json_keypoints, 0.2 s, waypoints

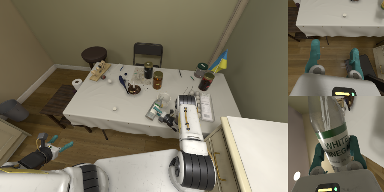R 502 -162 852, 76 65 0, 9 -11 -99, 60. L 274 362 1030, 75 -23 -62, -42 -89 -19, 72. Camera 19 -10 1630, 63 -8 -77, -13 -99 0
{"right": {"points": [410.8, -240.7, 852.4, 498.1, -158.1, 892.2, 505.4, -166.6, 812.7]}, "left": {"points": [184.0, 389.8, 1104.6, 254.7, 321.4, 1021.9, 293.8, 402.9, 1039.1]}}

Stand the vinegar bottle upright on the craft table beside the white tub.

{"right": {"points": [408.7, -244.5, 856.3, 497.2, -163.2, 894.8, 502.1, -169.1, 817.2]}, "left": {"points": [183.7, 389.8, 1104.5, 254.6, 321.5, 1021.9, 293.6, 403.0, 1039.1]}}
